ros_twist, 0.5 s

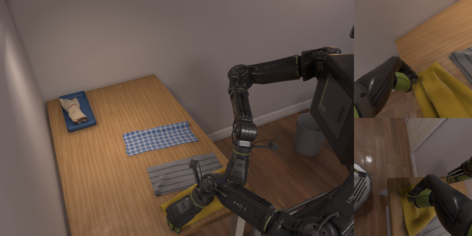R 378 39 808, 3 -23 -97, 26 94 -21, 0, tips 14 39 125, 19 53 126, 4 52 126, -13 47 121, -28 49 110. L 604 177 809, 7 -20 -98, -92 -38 1, 0, tips 16 -42 122, 21 -50 125, 5 -46 123, -12 -51 122, -28 -53 109. Base. Camera 572 751 1672, 2 -80 -60, -100 0 -4

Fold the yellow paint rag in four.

right_twist: {linear: {x: 0.000, y: 0.000, z: 0.000}, angular: {x: 0.00, y: 0.00, z: 0.00}}
right_gripper: {position: 0.000}
right_thumb: {thumb_x: 0.000, thumb_y: 0.000, thumb_z: 0.000}
right_index: {index_x: 0.000, index_y: 0.000, index_z: 0.000}
right_middle: {middle_x: 0.000, middle_y: 0.000, middle_z: 0.000}
right_ring: {ring_x: 0.000, ring_y: 0.000, ring_z: 0.000}
right_little: {little_x: 0.000, little_y: 0.000, little_z: 0.000}
left_twist: {linear: {x: 0.003, y: -0.012, z: 0.049}, angular: {x: 0.10, y: 0.00, z: -0.51}}
left_gripper: {position: 0.035}
left_thumb: {thumb_x: -0.004, thumb_y: 0.057, thumb_z: 0.012}
left_index: {index_x: 0.002, index_y: -0.063, index_z: 0.006}
left_middle: {middle_x: -0.002, middle_y: -0.051, middle_z: 0.004}
left_ring: {ring_x: 0.000, ring_y: -0.042, ring_z: 0.000}
left_little: {little_x: 0.000, little_y: -0.039, little_z: 0.000}
cmd_vel: {linear: {x: 0.000, y: 0.000}, angular: {z: 0.000}}
